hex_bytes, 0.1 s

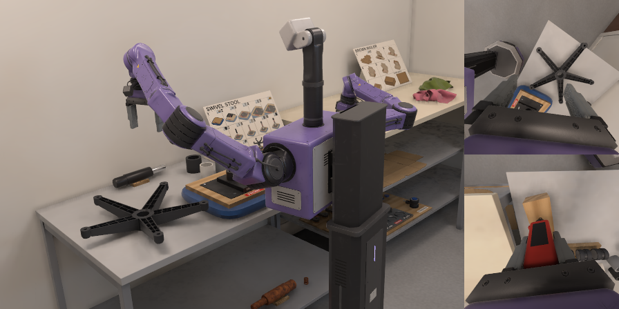R 451 730 2279, -16 98 12, -64 -1 -76, 46. L -293 465 1585, 0 100 0, -87 0 49, 94. Base. Camera 1600, -2 34 94, 100 6 0

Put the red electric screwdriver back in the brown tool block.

8008008008008008009D6800800800800800800000800800800
